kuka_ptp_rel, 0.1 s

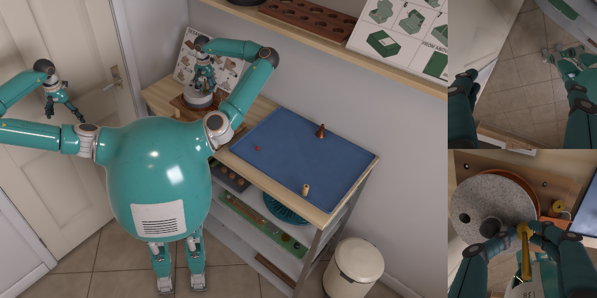R joints 121 73 -97 110 -64 83 0, 413 -207 209, 0 0 -100, -55 -84 0, 15, tips 0 -15 144, 12 16 146, -12 17 146. L joints 80 121 -50 131 -57 94 -74, 251 378 240, 0 -1 -100, -35 -94 1, 126, tips 0 75 145, 12 -74 147, -12 -74 147. Torso joints 481. Base. Camera -903 -155 1198, 68 -7 -73, -11 -99 0

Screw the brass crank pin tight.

R: PTP_REL {A1 0.67, A2 -0.01, A3 -0.89, A4 -0.04, A5 0.27, A6 -0.34, A7 11.70}
R: GRIP(0.3)
L: PTP_REL {A1 0.01, A2 0.12, A3 -0.03, A4 0.03, A5 0.03, A6 -0.05, A7 -0.09}
